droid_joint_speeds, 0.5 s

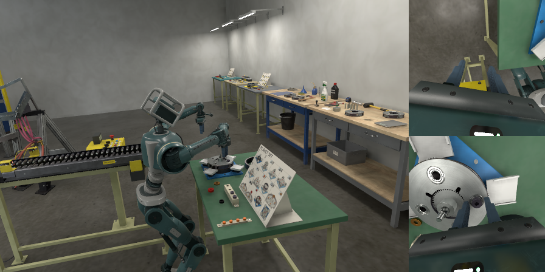R joints 102 -8 -102 60 -72 84 -64, 485 101 95, 0 1 -100, 76 65 0, 33. L joints 106 72 -84 94 -83 111 -6, 425 425 201, 0 0 -100, -49 -87 0, 50. Torso joints 352. Base. Camera -203 -1638 819, 28 91 -29, 94 -32 -8

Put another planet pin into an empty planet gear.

[0.27, 0.47, 0.16, 0.55, 0.12, 0.18, 0.11, 0.66, 0.00, 0.00, 0.00, 0.00, 0.00, 0.00, 0.00, 0.54, 0.000, 0.000, 0.000, 0.000]
